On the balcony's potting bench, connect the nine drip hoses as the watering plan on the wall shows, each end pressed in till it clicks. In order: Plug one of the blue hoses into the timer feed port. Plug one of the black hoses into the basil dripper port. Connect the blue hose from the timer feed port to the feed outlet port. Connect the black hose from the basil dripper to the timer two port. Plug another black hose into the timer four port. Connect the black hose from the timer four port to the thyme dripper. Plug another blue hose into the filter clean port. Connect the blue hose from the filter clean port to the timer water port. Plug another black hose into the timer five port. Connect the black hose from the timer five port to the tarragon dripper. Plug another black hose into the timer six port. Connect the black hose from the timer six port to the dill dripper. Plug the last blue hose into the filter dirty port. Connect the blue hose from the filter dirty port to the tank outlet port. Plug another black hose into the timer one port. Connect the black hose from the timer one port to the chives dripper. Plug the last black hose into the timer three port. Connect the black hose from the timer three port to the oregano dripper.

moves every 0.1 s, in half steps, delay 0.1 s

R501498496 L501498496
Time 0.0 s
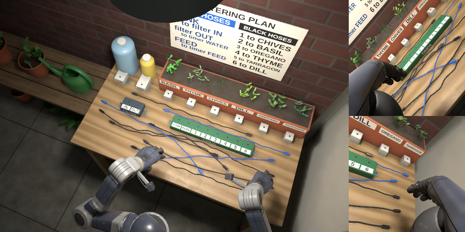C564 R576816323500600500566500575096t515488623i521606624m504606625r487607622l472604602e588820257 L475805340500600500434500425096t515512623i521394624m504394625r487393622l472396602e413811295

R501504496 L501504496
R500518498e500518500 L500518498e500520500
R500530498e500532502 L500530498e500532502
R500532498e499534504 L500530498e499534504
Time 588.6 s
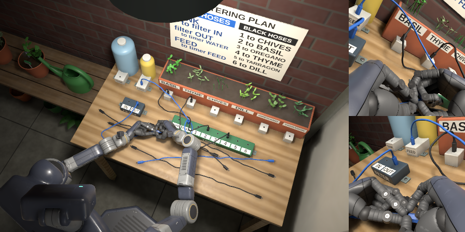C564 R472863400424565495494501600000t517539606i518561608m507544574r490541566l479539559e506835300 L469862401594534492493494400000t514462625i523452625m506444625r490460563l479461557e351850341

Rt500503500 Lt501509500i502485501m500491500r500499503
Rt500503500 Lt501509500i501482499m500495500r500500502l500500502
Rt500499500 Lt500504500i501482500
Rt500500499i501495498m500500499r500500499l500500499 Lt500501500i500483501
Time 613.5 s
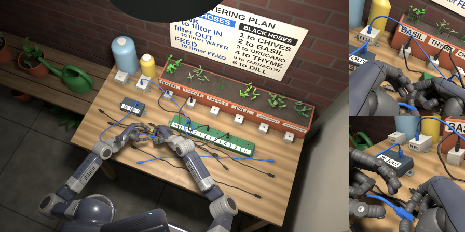C564 R469862393433574497495500600002t518533607i519555609m507545563r490542556l478542551e547836302 L463850393586552500502498400028t515475624i524432625m506431625r490460566l479461560e372830303

hold
L503500496
L507506497499500504500t500499500e496494512
L509512497499502508500t500495499i500502499m500502499r500500499l500500499
L509516497500502510500t500500501i500499500m499500500r499500500l501500500
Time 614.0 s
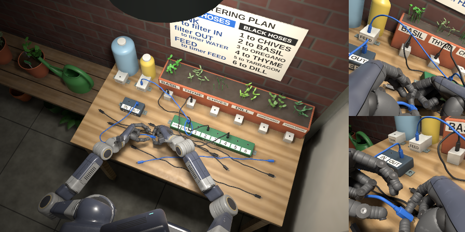C564 R469863393433574497495500600002t518533607i519555609m507545563r490542556l478542551e547836303 L463851392585553500502498400028t515474624i524432625m506431625r490460566l479461560e371829304

L509516497501500508500t500496500i500502500m500502500r500500499l500500499
L511514496501502508500t501492498i500504499m500504499r500500497l500500497
L510512498499502508500t500499500i500502500m500502500r500500501l500500501
L506508499t500499500i500499500r500500501l500500501
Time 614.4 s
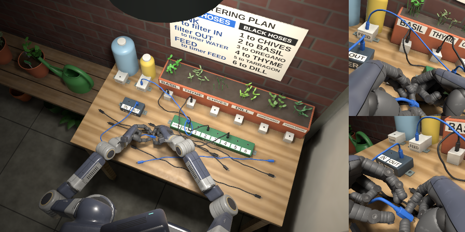C564 R469862393433574497495500600002t518533607i519555609m507545563r490542556l478542551e547836303 L465855392581559499500498400018t516468623i524435624m506434624r490460564l478461558e372829307

Lt500497499i500501500m500501500r500499500l501500500
Lt500501500i500499500m500499500r500500501l501500500
L501498496t500497499i500502500m500502500r500500499l500500499
Lt499500501i500502501m500503501r500500501l500500501
Lr500500501
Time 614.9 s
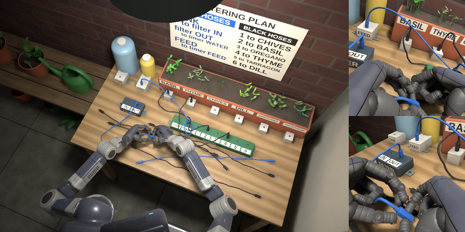C564 R469862393433574497495500600002t518533607i519555609m507545563r490542556l478542551e547836303 L465856392580560499500497400019t516468623i524434625m506434625r490460565l479461559e372829308

Lt500499501i500504500m500504500
Lt500498501i500505500m500505500
Lt500497500i500505500m500505500
Lt500496500i500505500m500505500
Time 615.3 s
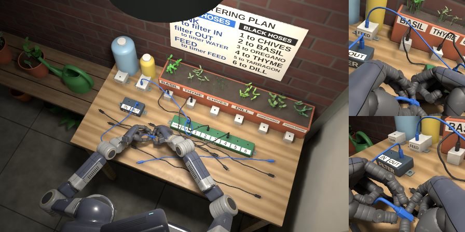C564 R469862393433574497495500600002t518533607i519555609m507545563r490542556l478542551e547836303 L465856392580560499500497400012t515466624i524439625m506440625r490460566l479461559e372829307

Lt500495500i500505500m500505500
Lt500501500i500505500m500505500
Li500505500m500500499
Li500506499m500499499
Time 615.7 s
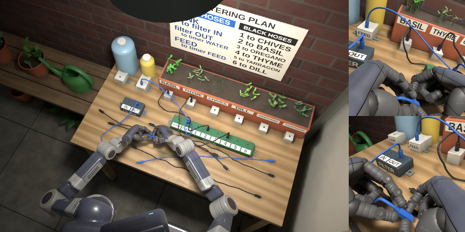C564 R469863393433574497495500600002t518533607i519555609m507545563r490542556l478542551e547836303 L465855392580560499500497400005t515465625i524445626m506444626r490460566l479461559e372829307

Lt500496499i500502499m500502499
Lt500493498i499502499m500505499r500500498l500500499
Lr500500497l500500497
Lt500495499
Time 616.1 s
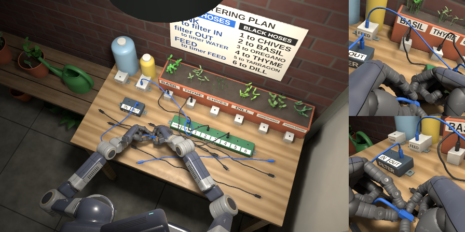C564 R469863393433574497495500600002t518533607i519555609m507545563r490542556l478542551e547836303 L465855392580560499500497400003t515464624i524448625m506445626r490460565l479461559e372829307

Lr500499498l501500497
Lt500495499r500499498l500499498
Lt500494498r500499498
Lt500493498i499502499m500505498r500499498l500499498
Lr500499498
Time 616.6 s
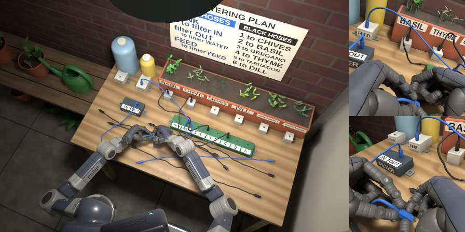C564 R469863393433574497495500600002t517533607i519555609m507545563r490542556l478542551e547836303 L465855392580560499500497400002t515463624i524448625m506445626r490459561l478460555e372829307

Lr500499498
Ll500500499
hold
Rt501504497i501494497
Rt500501500i500499500 Lt500494498m499504498
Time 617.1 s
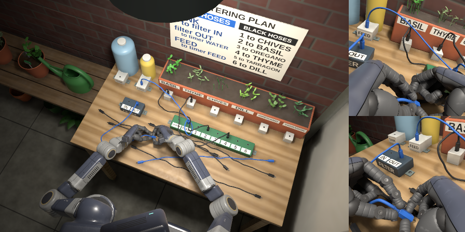C564 R469862393433574497495500600002t517533607i519555609m507545563r490542556l478542551e547836303 L465855392580560499500497400002t515463624i523448625m507445626r490458559l478459553e372829307

Rt500499500i500501500
Rt500497500i500502500
Rt501496500i500503499 Lt501496499i500501500l501500501
Rt500494501i499508499m500499502r500499501l500499501 Lr500501501
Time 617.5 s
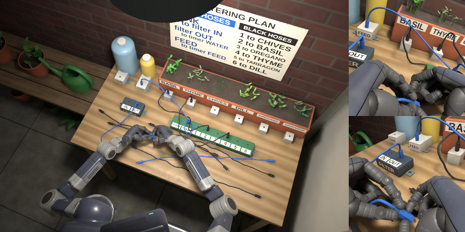C564 R469862393433574497495500600006t517531608i518557609m507545563r490542556l478542551e547836303 L465856392580560499500497400002t515463624i523448625m506445626r490458559l478459553e372829307

Rt499486499i498516499m500499505r501497503 Lm500503499
Rt497486499i498516499m500500506r500498506l501498505 Li500502499
Rt499493498i499510499m500500506l501499504 Ll500500501
Rt500500499m500500506r500500503l501499506 Lr499500501
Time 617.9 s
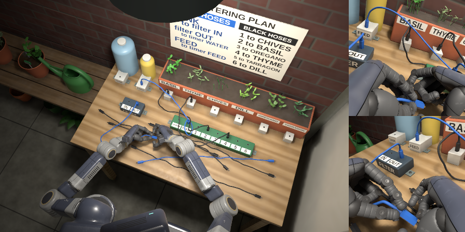C564 R469862393433574497495500600029t516516607i516575608m507545569r490540561l478540555e547836303 L465856392580560498500497400000t516462624i524448625m506448625r490459560l479460554e372829307

Rm500499505r500500502
Rr500500502l500499504
R505496497r500500502l500500502
R514490498r500500502 L500496498
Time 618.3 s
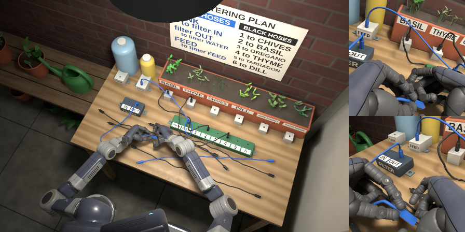C564 R469862393433574497495500600026t516518606i516575607m507544574r490540564l478539559e547836303 L465856392580560499500497400000t516462624i524448625m506448625r490459561l478460555e372829307

R527482498r500500502 L503492496
R533476495 L505490495
R536474489500502498500 L511480492502500502500
R535470481503502496500 L526456486
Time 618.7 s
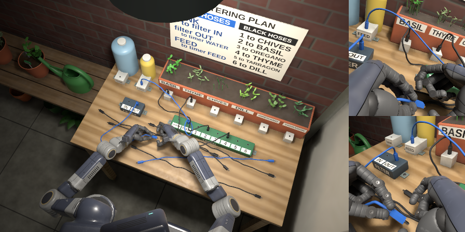C564 R476858393433575497496500600026t516518606i516575607m507544574r490540566l478539560e551836301 L466853392580560499500498400000t516462624i524448625m506448625r490459561l478460555e372829308

R531468472503504496500 L540434480500500502500
R526466465503504494500e525504480 L550420475499500504500e513490547
R522466461503504494500e523504479 L556412476e517480563
R522468459503506494500e520508477 L560410481501500504500e524474579
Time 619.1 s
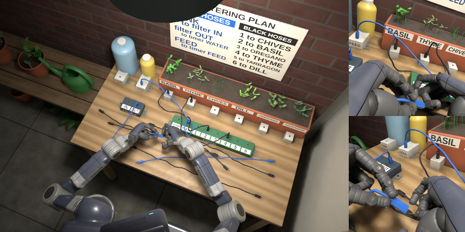C564 R481852387436577501499498600026t516518606i516575607m507544574r490540566l478539560e555837298 L475839388579562499500497400000t516462624i524448625m506448625r490459561l478459555e374829314

R520468459505506495500 L563412487501500506500e532462592
R520466461505506493500 L566414494499500506500t500497499e541448601
R520466461503506492500 L569416500499502504500e551436601
R520468459503504494500 L572418507501502504500e560432594
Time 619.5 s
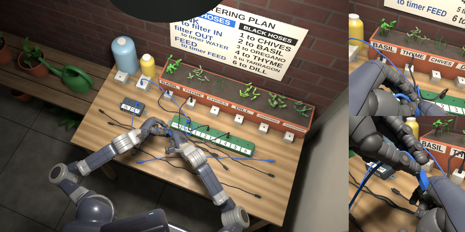C564 R486844379440580507504494600026t516518606i516575607m507544574r490540566l478539560e559840292 L489820387576565498500497400000t515461624i524448625m506448625r490459561l478459555e381820333

R519468456503506492500 L574420517501500506500e570426588
R517470454505508491500 L575426528501500506500e575422576
R519474454506508489500 L570434543501500506500
R515478456506508489500 L561446562501500508500
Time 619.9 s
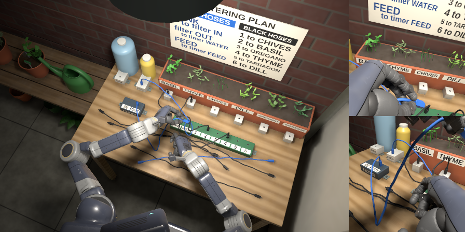C564 R491838370445583513509490599026t516518606i516575607m507544574r490540566l478539560e561841288 L505804392573569498500498400000t515460623i524448625m506449624r490459561l478460555e395804353

R512484459508510489500 L551462579501500508500e568450533
R510492463508512487500 L536480593500500510500e559460523
R507496467508512487500 L517496600502502512500e550472516
R503502470506512487500 L493510600502502514500e539482510
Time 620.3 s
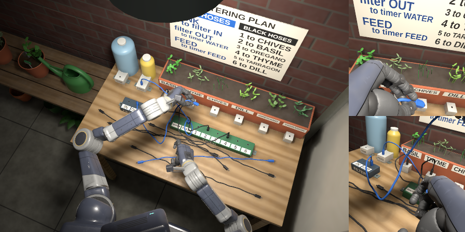C564 R494835362454586523516483597026t516518606i516575607m507544574r490540566l478539560e561843284 L514797411567574497499497400000t515460623i524448625m506449624r490459561l478460555e410792361

R500504474506512487500 L469520594501500518500e527482506
R498508475508510487500 L449536581503500523500
R497510477508510487500 L440548560502502527500
R497512479508512487500 L443560530501502531500
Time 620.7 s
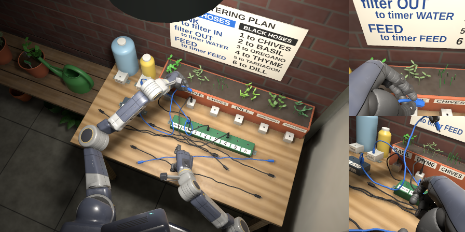C564 R495837357465588531523476594026t516518606i516575607m507544574r490540566l478539560e559846281 L506803431555584497498497400000t515460623i524448625m506449624r490459561l478460555e417788363

R495514481508512489500 L451568505503502535500
R495514481508512489500 L460572484502502537500e492502499
R493516483508512487500e490504500 L470574471501502535500e494502499
R490520486506512487500 L476576470501502531500e498512500
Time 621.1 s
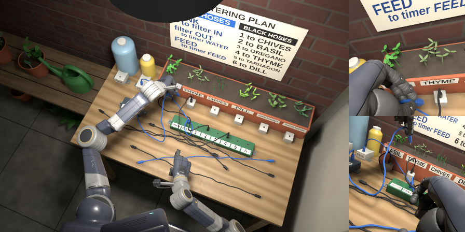C564 R494840354477589540529468590026t516518606i516575607m507544574r490540566l478539560e556849279 L495819431531595496497497400000t515460623i524447625m506449624r490459561l478459555e415789362

R489522492506510489500 L482578473500502526500e498518498
R487520494506510489500 L488574474501502520500e500522498
R487518494505508491500 L491566476500500514500e502522498
R488514496505506493500 L495558481500500510500e502518498
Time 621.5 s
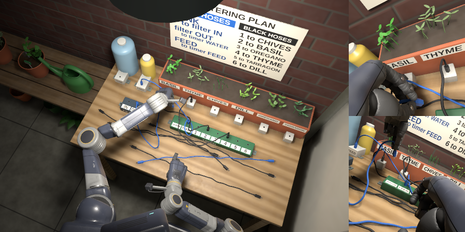C564 R492845353488588545533461586026t516518606i516575607m507544574r490540566l478539560e553850280 L491836425514599496496497400000t516460623i524447625m506449624r490459561l478459555e414792362

R492510497 L496542485501500506500
R496504497502502498500 L500520490
hold
hold
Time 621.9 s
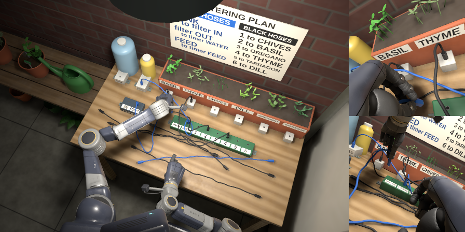C564 R491847352492587548534458584026t516518606i516575607m507544574r490540566l478539560e551850280 L490844423510599496496497400000t516460623i524447625m506449624r490459561l478460555e414796361

L503518496
L509536495
L520532491
L528516486
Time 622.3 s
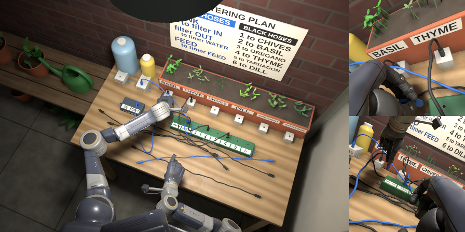C564 R491847352492587548534458584026t516518606i516575607m507544574r490540566l478539560e551850280 L492849422510599496496496400000t516460623i524447625m506449624r490459561l478459555e414798361

L533506483
L531504482
L531502484
L526500486e524496504
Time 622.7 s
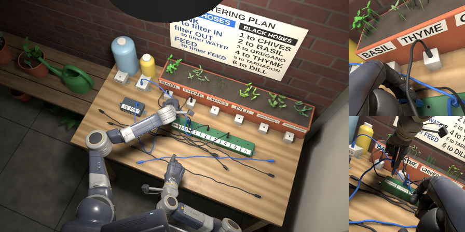C564 R491846352492587548534458584026t516518606i516575607m507544574r490540566l478539560e551850280 L499851420510599496496497400000t516460623i524447625m506449624r490459561l478460555e419800362

L516500490e514496502
Le506498501
L500498498
hold
hold
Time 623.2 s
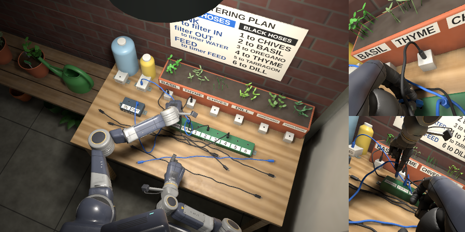C564 R491846352491587548534458584026t516518606i516575607m507544574r490540566l478539560e551850280 L501851418510599496496497400000t516460623i524447625m506449624r490459561l478460555e422799362

L499500494504500501500
L497500491508500501500
L495500491512500502500
L493500491512500504500
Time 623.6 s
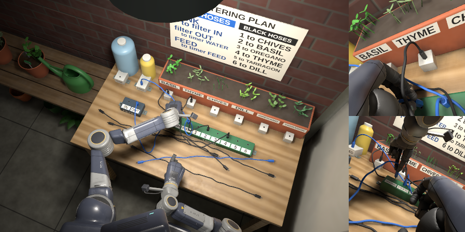C564 R491847352491587548534458584026t516518606i516575607m507544574r490540566l478539560e551850280 L501851418510600500496501400000t516460623i524447625m506449624r490459561l478459555e421799362

L495502491510500503500
L495502491510500502500
L495502493510500502500
L497500493510500502500
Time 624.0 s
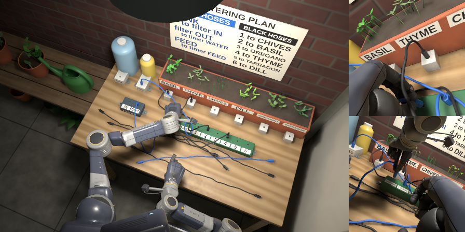C564 R491846352491587548534458584026t516518606i516575607m507544574r490540566l478539560e551850280 L500852417508599508496509400000t516460623i524447625m506449624r490459561l478460555e419800362

hold
L499498496
hold
hold
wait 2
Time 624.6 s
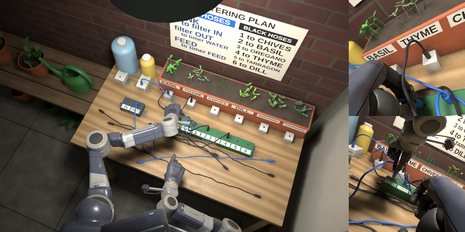C564 R491846352491587548534458584026t516518606i516575607m507544574r490540566l478539560e551850280 L499852416507599511496512401000t516460623i524447625m506449624r490459561l478459555e419800361

L498498498
L498500500
hold
hold
hold
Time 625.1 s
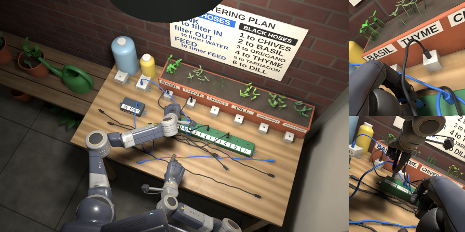C564 R491846352491587548534458584026t516518606i516575607m507544574r490540566l478539560e551850280 L499852417507599511496512401000t516460623i524447625m506449624r490459561l478459555e418800361

hold
L503498496
L505496497
hold
hold
